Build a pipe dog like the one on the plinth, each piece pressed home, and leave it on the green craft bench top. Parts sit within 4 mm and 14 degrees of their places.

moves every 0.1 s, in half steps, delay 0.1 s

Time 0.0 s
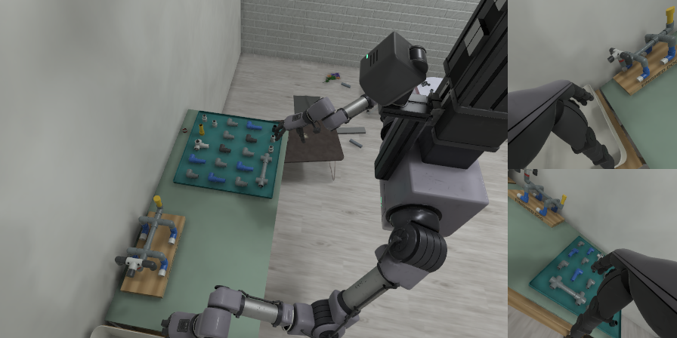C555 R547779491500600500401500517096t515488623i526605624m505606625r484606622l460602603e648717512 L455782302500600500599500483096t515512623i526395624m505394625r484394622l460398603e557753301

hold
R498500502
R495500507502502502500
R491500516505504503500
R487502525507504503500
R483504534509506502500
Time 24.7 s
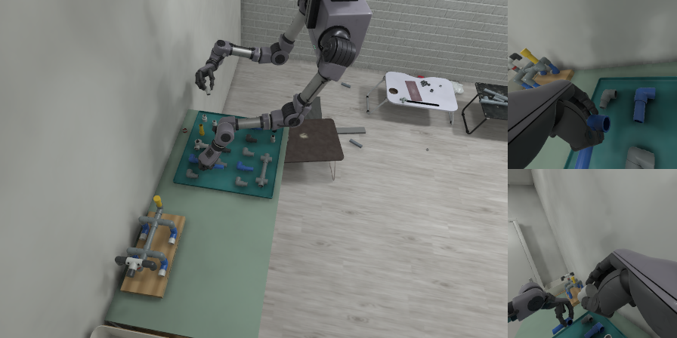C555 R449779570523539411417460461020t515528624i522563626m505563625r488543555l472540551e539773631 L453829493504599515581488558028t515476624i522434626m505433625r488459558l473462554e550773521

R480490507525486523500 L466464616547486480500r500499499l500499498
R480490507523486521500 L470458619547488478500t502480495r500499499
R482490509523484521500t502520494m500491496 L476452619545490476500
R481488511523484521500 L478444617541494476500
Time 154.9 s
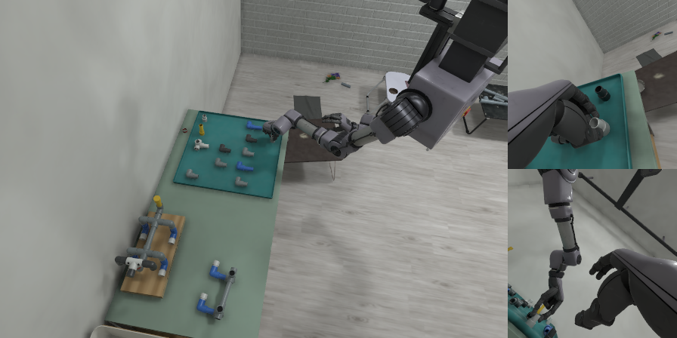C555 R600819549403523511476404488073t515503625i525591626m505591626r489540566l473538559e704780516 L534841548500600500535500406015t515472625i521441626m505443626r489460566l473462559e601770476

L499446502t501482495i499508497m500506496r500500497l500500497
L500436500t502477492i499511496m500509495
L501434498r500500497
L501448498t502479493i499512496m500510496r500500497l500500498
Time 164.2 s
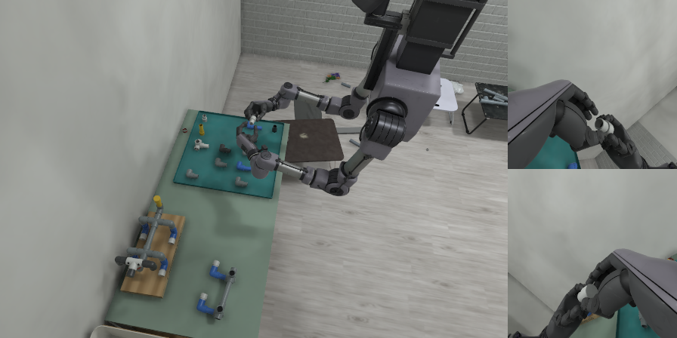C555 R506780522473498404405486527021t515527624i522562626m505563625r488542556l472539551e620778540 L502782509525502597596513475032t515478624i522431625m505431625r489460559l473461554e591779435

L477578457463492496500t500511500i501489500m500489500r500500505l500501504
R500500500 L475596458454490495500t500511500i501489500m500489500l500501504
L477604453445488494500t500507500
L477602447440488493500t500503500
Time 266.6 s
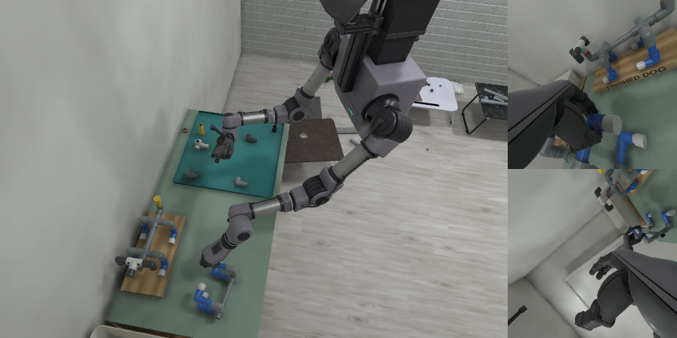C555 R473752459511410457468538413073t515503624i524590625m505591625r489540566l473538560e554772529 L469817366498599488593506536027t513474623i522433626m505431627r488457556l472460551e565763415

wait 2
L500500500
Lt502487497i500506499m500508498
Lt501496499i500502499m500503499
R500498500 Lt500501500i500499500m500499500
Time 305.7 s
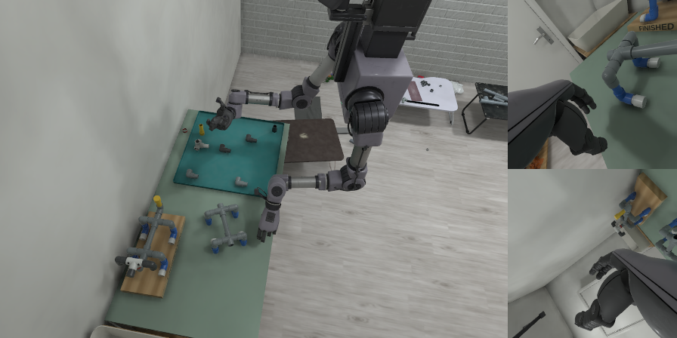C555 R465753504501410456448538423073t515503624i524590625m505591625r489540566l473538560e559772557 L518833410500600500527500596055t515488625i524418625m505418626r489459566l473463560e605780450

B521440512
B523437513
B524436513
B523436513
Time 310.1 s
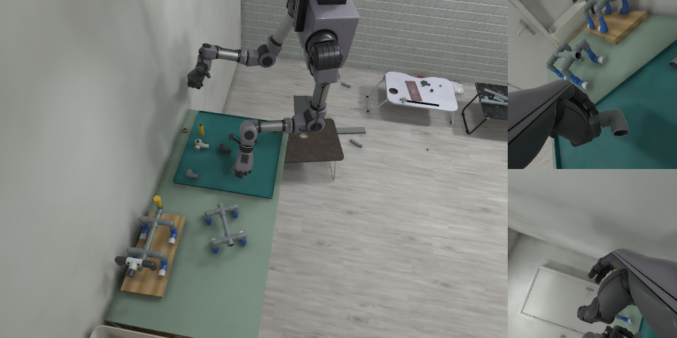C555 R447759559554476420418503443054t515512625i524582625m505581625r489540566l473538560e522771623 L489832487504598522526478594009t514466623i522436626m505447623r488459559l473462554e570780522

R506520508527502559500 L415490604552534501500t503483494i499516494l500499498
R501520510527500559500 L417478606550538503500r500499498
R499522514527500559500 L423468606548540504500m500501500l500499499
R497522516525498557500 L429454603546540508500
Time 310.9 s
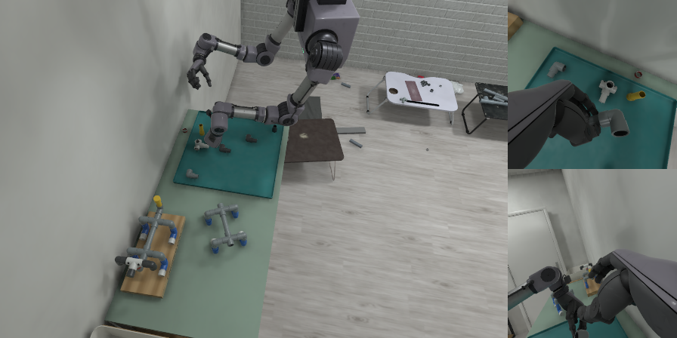C555 R445771566541554427437458434054t515512625i524582625m505581625r489540566l473538560e519769624 L458815533528565570570436532008t514465623i522437625m505448623r488458556l472461551e540774526

R495526512520492539500 L455412590539544522500
R498524498513494527500 L464416576535538522500
R503524490507498516500 L473424563529534519500t505483494i499517494r500499500l500499500
R505520488 L484446543521524513500
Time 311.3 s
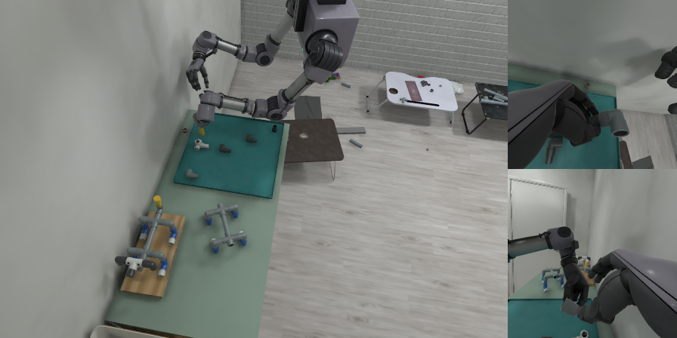C555 R444777568528571436452452426054t515512625i524582625m505581625r489540566l473538560e519769623 L450798550540553575582443495008t514465623i522437625m505448623r488458556l472461551e530769527

R505514490 L491464528514516509500m500500501
R504506494 L495484510
L498494502
L500500500502500500500
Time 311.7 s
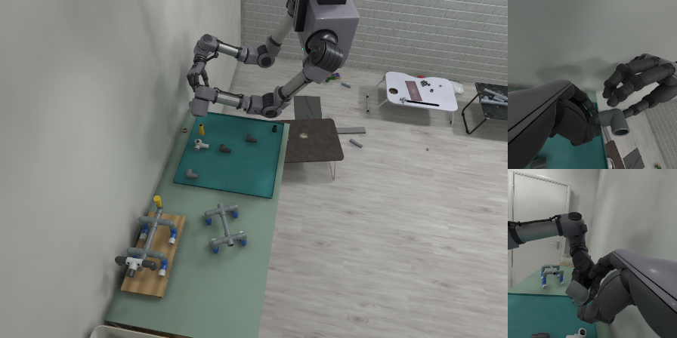C555 R445780566526573436453452426054t515512625i524582625m505581625r489540566l473538560e521770621 L447790556547548574584451479008t515466624i522437626m505448624r488457556l472460551e525766528

hold
hold
R502502498500502502500t500502500i500498500m500498500
R504506496502508504500t500505500i500495500m500495500
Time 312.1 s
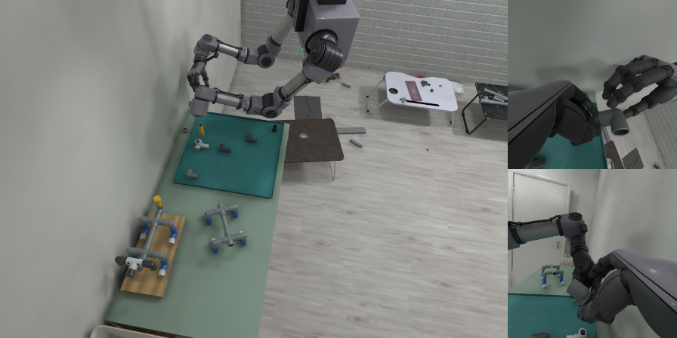C555 R445780566526573436453452426054t515512625i524582625m505581625r489540566l473538560e521770621 L447790556547548574584451478008t515466624i522437626m505448624r488457556l472460551e525766528

R509512488502514508500
R513514485501520512500t500504500i500495500m500495500
R517516485501524514500t500504500i500495500m500495500
R515516487501526514500t500504500i500495500m500495500
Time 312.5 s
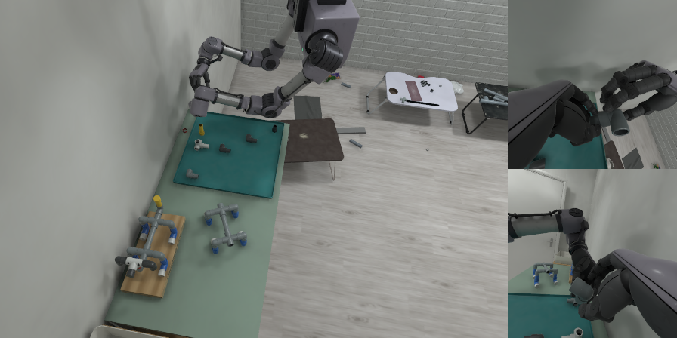C555 R446783564513575435448449431044t515517625i523576625m505576625r489540566l473538560e532774615 L447790556547548574584451478008t515466624i522437626m505448624r488457556l472460551e525766528

R508510492501516510500t500504500i500495500m500495500
R502502498500506504500t500505500i500495500m500495500 L500500500
Rt500505500i500495500m500495500
R500500500t500505500i499495500m500495500
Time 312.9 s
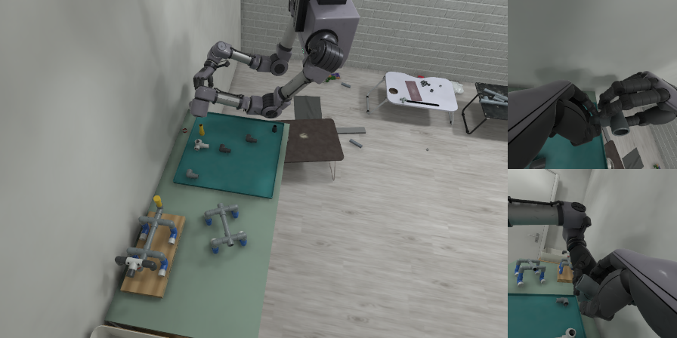C555 R447784563502575434444446437033t515522625i523570625m505569625r489540566l473538560e537775612 L447790556547548574584451478008t515466624i522437626m505448624r488457556l472460551e526766528

Rt500505500i499495500m500495500
Rt500506500i499495500m500495500
Rt500503500i499494500m500495500
Rt500501500i500499500m500495500 Lt503487496i499514496m500499500
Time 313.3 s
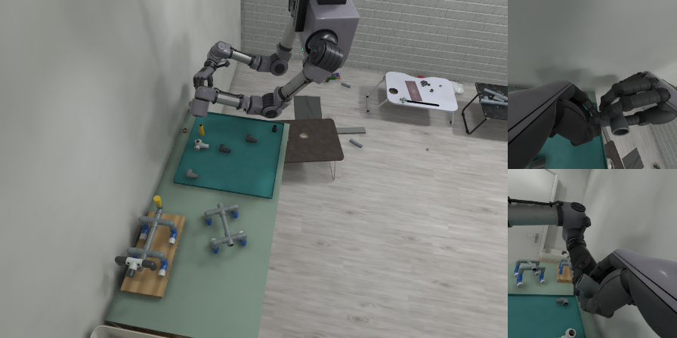C555 R448784562502575434444446437024t515526625i522565626m505564625r489540566l473538560e537775612 L447790556547548574584451478008t515465624i522437626m505448624r488457556l472460551e526766528

Rt500509498i500496499m500497499r500500499l500500499 Lt501496499i500505499
Rt501518495i499493497m500495497r500500497l500500497 L500500502t500501500i500500499
Rt502525492i499490497m500493496 Li500499500
Rt502523493i499490497m500492496r500500497 L500500500t500501500m500499500
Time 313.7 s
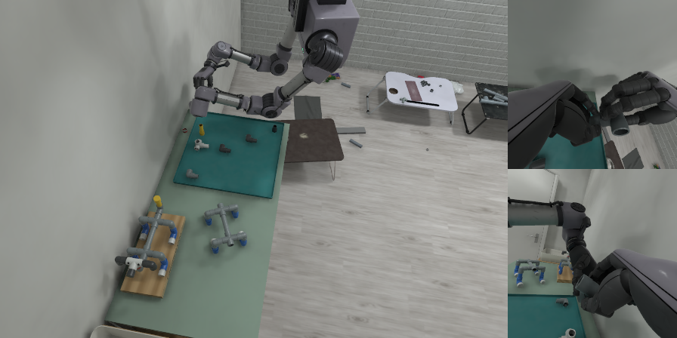C555 R448784562502575434444446437021t515527625i522563625m505563625r489540565l473538558e537775612 L447790556547548574584451478010t514467624i522435626m505447624r488457556l472460551e526766528

Ri499489497m500490496r500500497l500500498 L500500498t500501500i500499500m500498500
Ri499488496r500500497l500500498 L498498496t500503500i500498499m500496500
Rr500500497l500500498 L495494490t500507500i501494499m500489501r500501503l500501502
Rr500500497l500500498 L489488481t500510500i501490499m500480500r500502506l500501504
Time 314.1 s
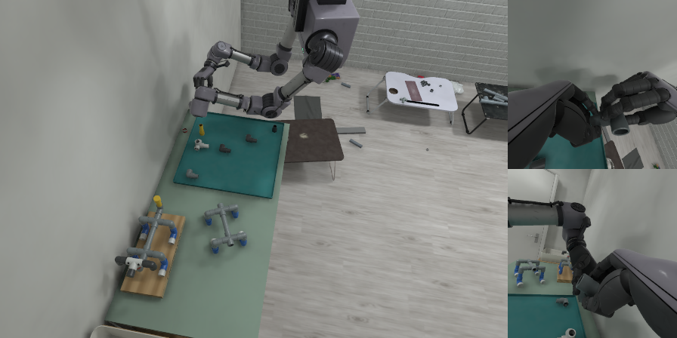C555 R448784562502575434444446437020t515528624i522564626m505563625r489540561l473538556e537775612 L447790556547548574584451478013t514468624i522434626m505446624r488457556l472460551e525766528

L483484475t501512501i501490500m500476500r500503507l500501504
Rt503522493r500501497l500501498 L481482473t501512500i501490500r500502506l500501505
L483484475t500512501i501491501m500490501r500501504l500501504
L489488481t500508500r500500503l500501503
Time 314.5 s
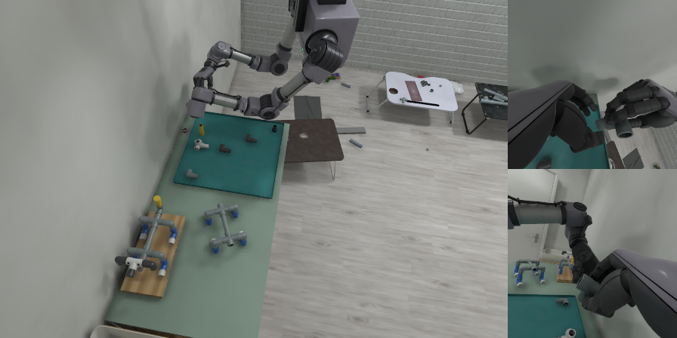C555 R448784562502575434444446437020t515528625i522563625m505563625r488541558l473538553e537775612 L444786550547548574584451478046t515482624i523421625m505420624r489460564l473461557e521764522

Rr500501499l500501498 L494494492i500498500l500501502
hold
L500500500i500502500
Rr500501499l500501499 Li500501500
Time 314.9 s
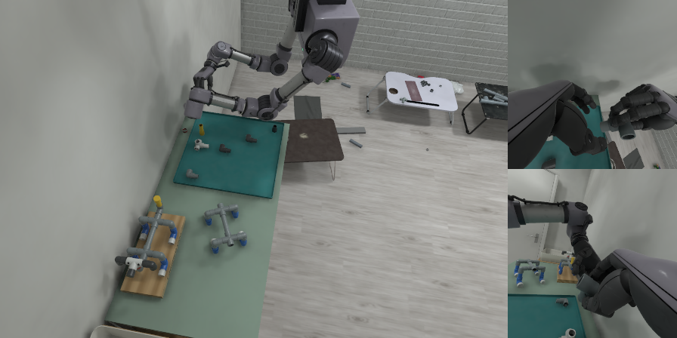C555 R448784562502575434444446437020t515528625i522563625m505563625r488542556l472539551e537775612 L443785549547548574584451478055t515488624i524418626m505418625r489460566l473462559e521763521

B500501500
B500505501
B501511502
B503519502
B504528503
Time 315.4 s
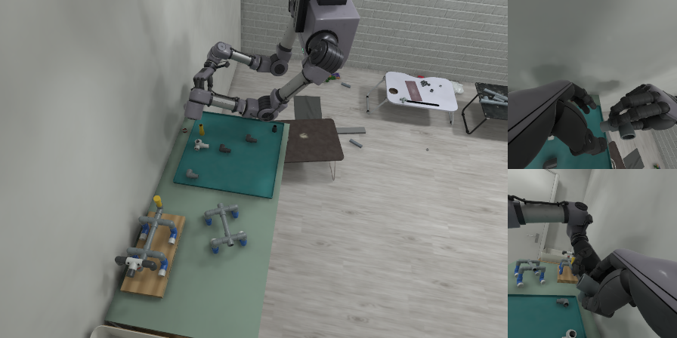C555 R448784559503575434445446436020t515528625i522563625m505563625r488543555l472540550e537775607 L443785545547548575585451478055t515488624i524418625m505418625r489460566l473462559e521763516

B504536505
B505542506
B506549507
B506555508
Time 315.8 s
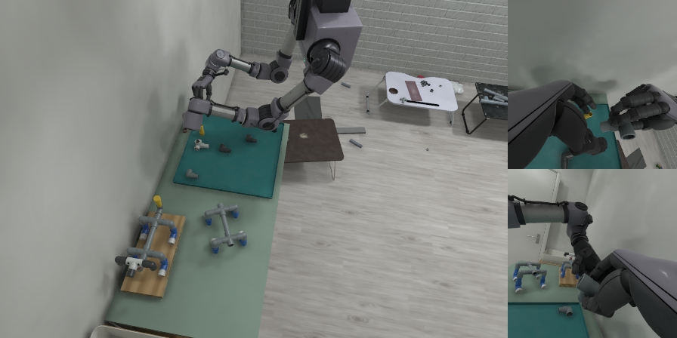C555 R448784544503575434445446436020t515528625i522563625m505563625r488543555l472540550e537775595 L443785530546548575585451479055t515488624i524418625m505418625r489460566l473462559e521763503

B506559508
B507564509
Rt504522493 B508566509
B508569510
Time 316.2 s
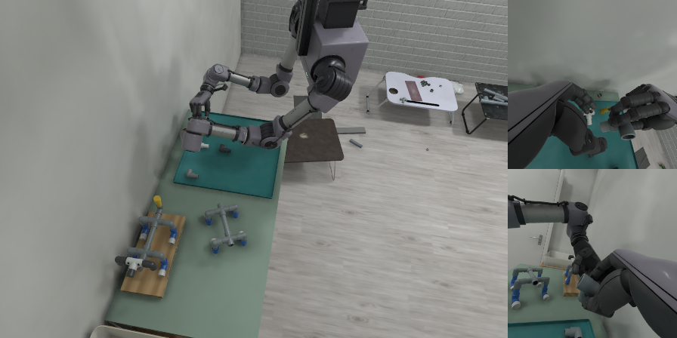C555 R449784511505575435447446434020t515528625i522563625m505563625r488543555l472540550e536775560 L444785497543548576585451482055t515488624i524418625m505418625r489460566l473462559e523763469

B508570510
B508570510
B508570509
B508570509
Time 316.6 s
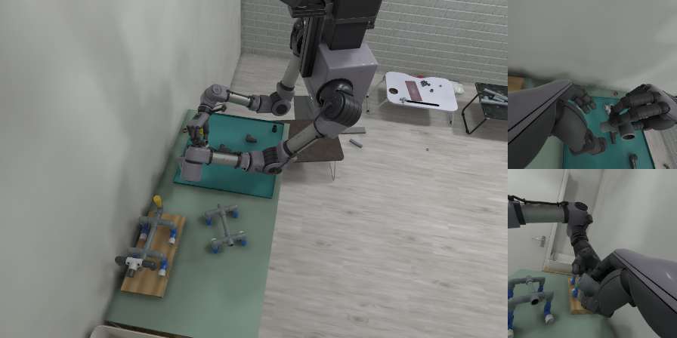C555 R450784481507575435449446433020t516528625i522563625m505562625r488543555l472540550e536775537 L446785466541548577586451484055t515488624i524418625m505418625r489460566l473462559e526763445

B507566509
B507563509
B507559508
B506553508
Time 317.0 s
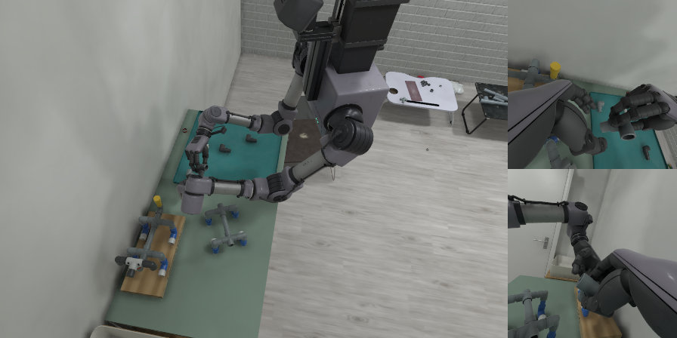C555 R452784448509575435451446431020t516528625i522563625m505562625r488543555l472540550e537775506 L449785434539548579586451486055t515488624i524418625m505418625r489460566l473462559e529763414

B506549507
B505542506
B504535505
B503527504
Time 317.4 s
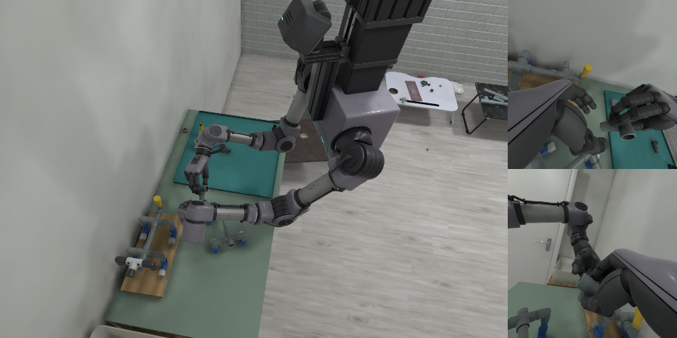C555 R455784424510575435452446430020t516528625i522563625m505562625r488543555l472540550e538775484 L452785409538548579586451488055t515488624i524418625m505418625r489460566l473462559e532763391

B502518502
B501510501
hold
hold
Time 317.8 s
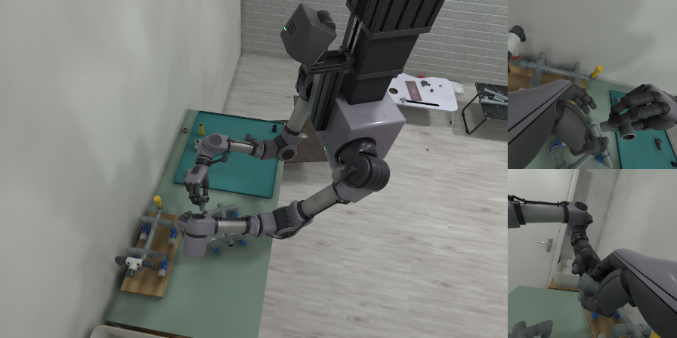C555 R456784414511575435453446430020t516528625i522563625m505562625r488543555l472540550e539775475 L453785399537548580587451489055t515488624i524418625m505418625r489460566l473462559e534763382

hold
Rt502522493
hold
hold
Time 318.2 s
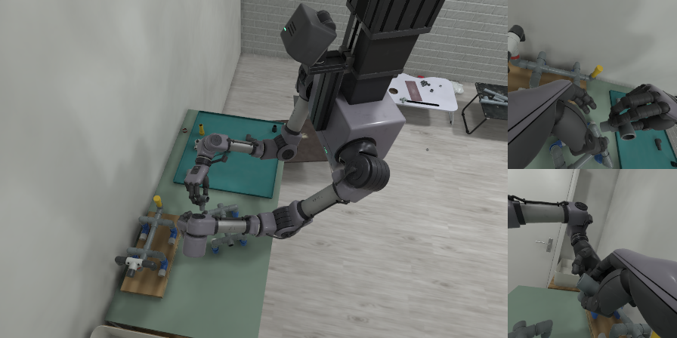C555 R456784414511575435453446430020t516528625i522563625m505562625r488543555l472540550e539775475 L453785400537548580587451489055t515488624i524418625m505418625r489460566l473462559e534763382

hold
R502500502498500500500 L498496500502500502500
R503500507494498499500 L494492499503502507500
R508498514489496496500 L487480496503504515500
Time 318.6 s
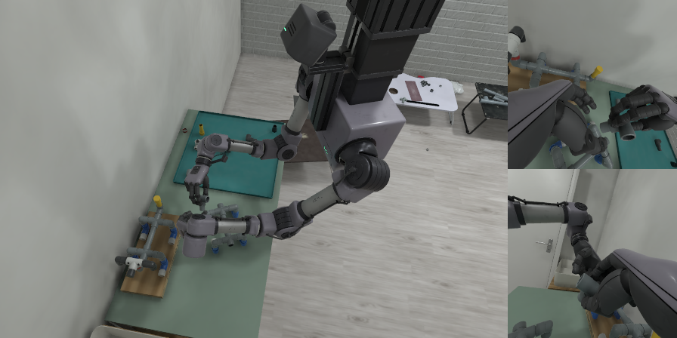C555 R456784414511575434453446431020t516528625i522563625m505562625r488543555l472540550e539775475 L453784400537548580587452489055t515488624i524418625m505418625r489460566l473462559e534763382

R511496520483494493500 L479466494508506526500
R515492527477494490500 L469448490512508537500
R518490536472494489500 L464434485514510547500
R519484544470492486500 L462426483515510553500
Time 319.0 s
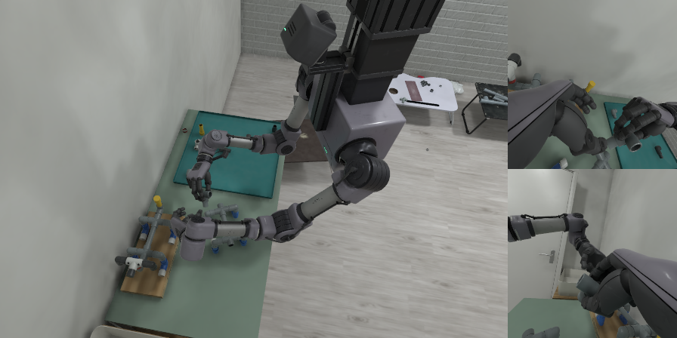C555 R459783419518564425452439437020t516528625i522563625m505562625r488543555l472540550e539777484 L447776398530550581595474481055t515488624i524418625m505418625r489460566l473462559e533762379

R518478548468492484500 L471432483517508552500
R517476552469494482500 L484458485521506542500
R516478556469496480500 L501494484523504533500
R509494552474498475500 L523542486525502519500
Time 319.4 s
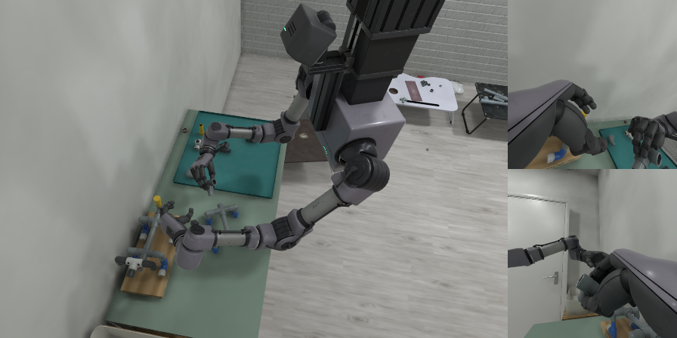C555 R463777429528543414447432449020t516528625i522563625m505562625r488543555l472540550e539778501 L442764395518548586596511474055t515488624i524418625m505418625r489460566l473462559e532760371

R500516545479500470500 L539578489528498505500
R491542539484504465500 L555606486531494497500
R487568536489506461500 L566618483532490492500
R489590528493506458500t501522493 L573618481528486489500
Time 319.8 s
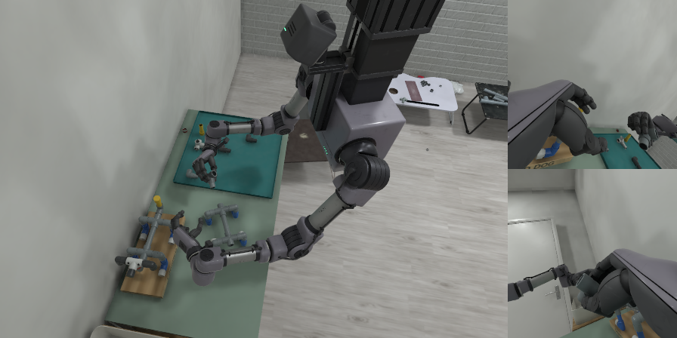C555 R463782438534523409431440459020t516528625i522563625m505562625r488543555l472540550e539776512 L451781392514530595596519480055t515488624i524418625m505418625r489460566l473462559e542766365

R491606525496508455500 L578618475526482488500
R500610524496510455500 L581616470524476488500
R508610526496510455500 L583608466523474488500
R515606527498510455500 L584602464519472487500
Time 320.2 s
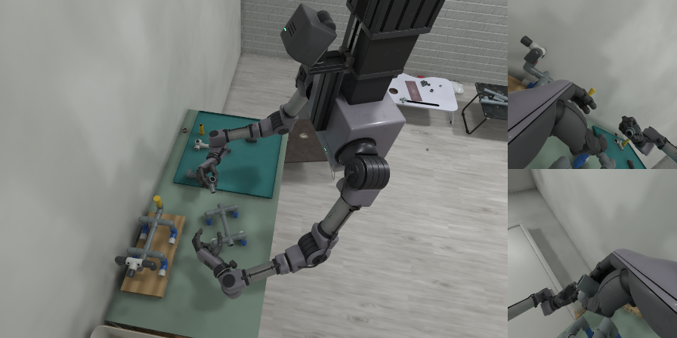C555 R462803444533508406413464466020t515528625i522563625m505563625r488543555l472540550e538776512 L467805387500510600599513498055t515488624i524418625m505418625r489460566l473462559e558772362

R520602526498510457500 L582596460515472486500
R524584523498510463500 L573576464510474488500
R521566518499508471500 L560560470506478489500
R518546513500506480500 L542542481503486492500
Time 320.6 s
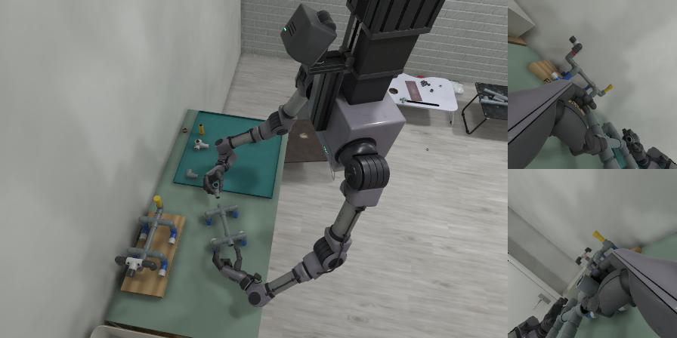C555 R467824450526495404404494474020t514528625i522563625m505563625r488543555l472540550e536776510 L484825378479501598598502521055t515488624i524418625m505418625r489460566l473462559e575775359

R509526508500504488500 L524524488503492494500
R504512503 L509510494
hold
hold
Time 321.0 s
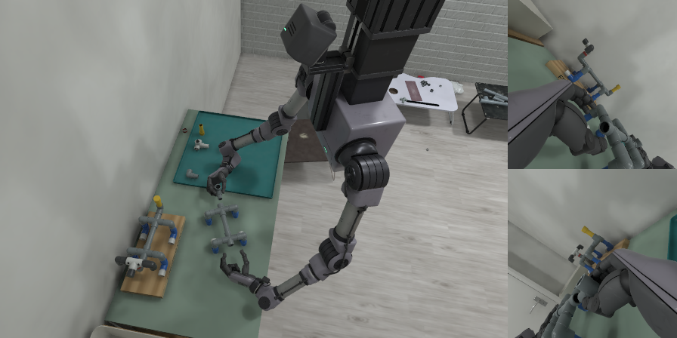C555 R468828451524494403403499476020t514528625i522563625m505563625r488543555l472540550e536776510 L488828376475500597597499525055t515488624i524418625m505418625r489460566l473462559e577775359

hold
Rt503521494
hold
hold
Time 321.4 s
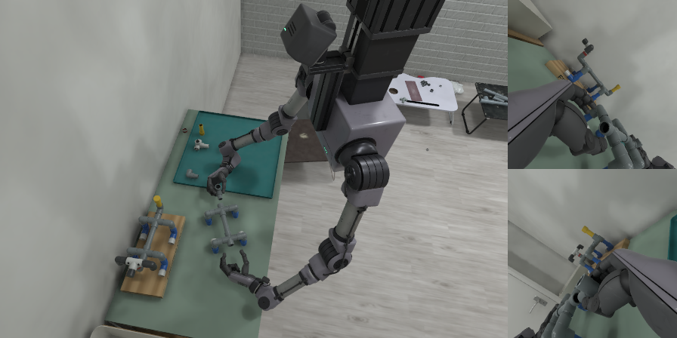C555 R468828451524494403403499476020t515528625i522563625m505563625r488543555l472540550e536776510 L487828376475500597597500525055t515488624i524418625m505418625r489460566l473462559e577775359

R500500502
hold
L500500502
hold
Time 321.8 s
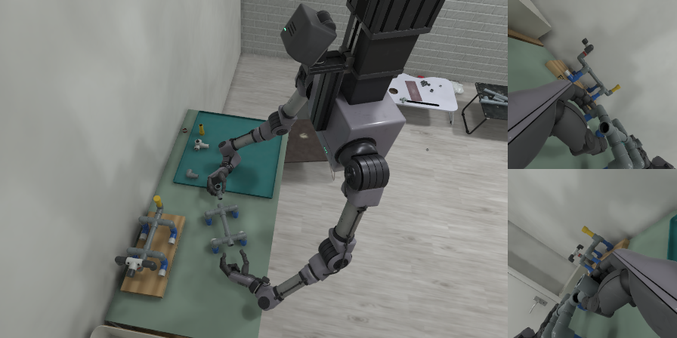C555 R468828451524494403403499476020t515528625i522563625m505562625r488543555l472540550e536776510 L487828377476500597597500524055t515488624i524418625m505418625r489460566l473462559e577775359

hold
R498500498 L499500504500498500500t500496500i500503500m500503500
R499500496 L498500510500496502500t500495500i500505500m500505500
R497500491500498500500 L497500518500496502500t500495500m500505500
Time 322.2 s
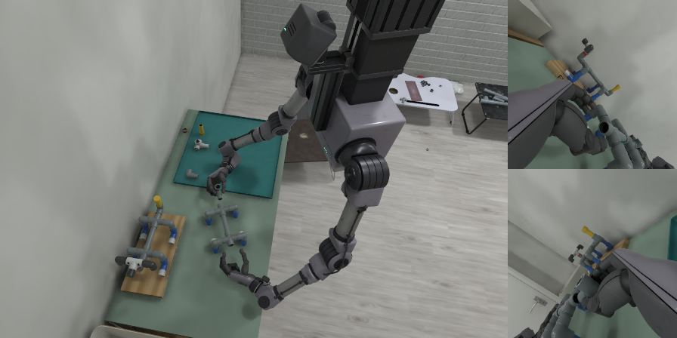C555 R468828451524494403403499476020t515528625i522563625m505562625r488543555l472540550e536776510 L487828377475500597597500525052t515487624i524420625m505420625r489460566l473462559e577775359

R498500487500496500500 L495500526500496500500t500496500i500505500m500505500
R497498485500496500500 L492500531500496500500t500496500i500505500m500505500
R497498485498496500500 L492500533t500496500i499505500m500505500
R496498487 L493500527t500496500i499505500m500505500
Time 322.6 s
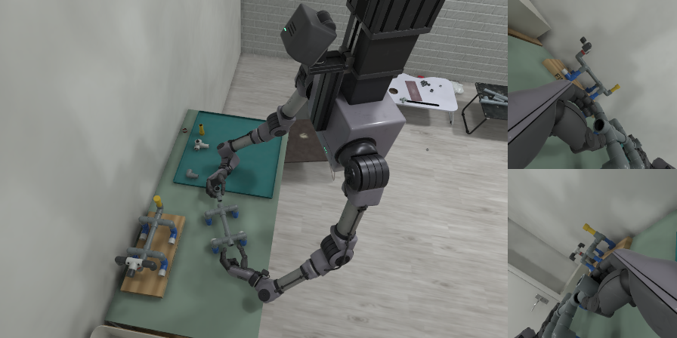C555 R467828448527494404404499473020t515528625i522563625m505562625r488543555l472540550e534775508 L486828383472500596596501528040t515482624i523426625m505426625r489460566l473462559e579776363

R496500487500498500500 L495500517t500496500i499505500m500505500
R499500492 L498500510t500496500i499506500m500505500
R499500496500498500500 L499500504t500496500i499506500m500505500
Lt500496500i499506500m500505500
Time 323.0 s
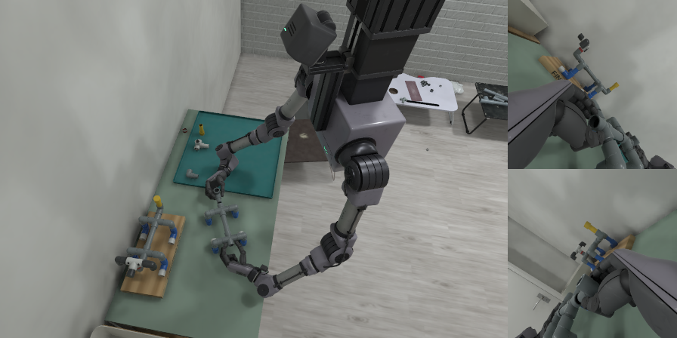C555 R467828446528493404404499472020t515528625i522563625m505562625r488543555l472540550e532775506 L485828387472500596596501528030t515477624i522433626m505432625r489460566l473462559e580777366

Lt500495500i499506500m500505500
Lt500495500i500500499m500505500
R502500500 Lt499500500i500499499m500505500
Lt500495499i500505499m500502499
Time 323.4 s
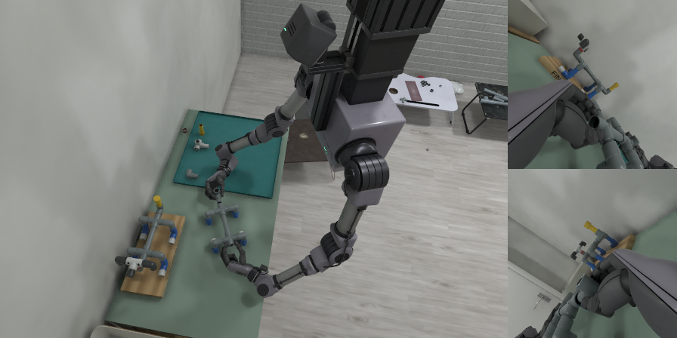C555 R467828446529493404404499471020t515528625i522563625m505562625r488543555l472540550e531775506 L485828386472500596596501528023t515474625i522435626m505437626r489460566l473462559e580777366

Lt501488497i499510498m500505497r500500498l500500498
Lr500500497
Lt501485496m500506497l500500497
Lt501485496i499508498r500500497
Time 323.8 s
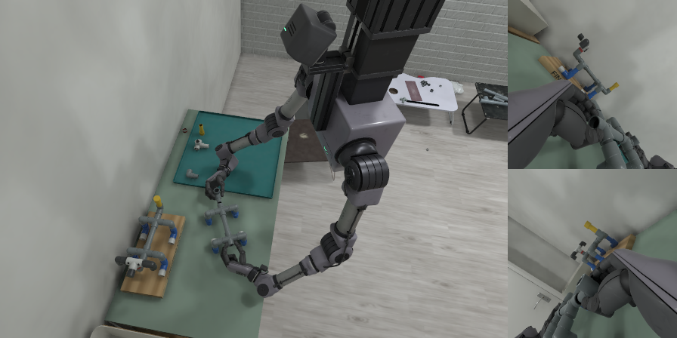C555 R467828446529493404404499471020t515528625i522563625m505562625r488543555l472540550e531775506 L485828387472500596596501528021t515474625i522437625m505438625r489460564l473462558e580777366

Lr500500497l500500498
Li499509498l500500498
Lr500500497l500500498
hold
R501500494500500498500 Lr500499497l500499498
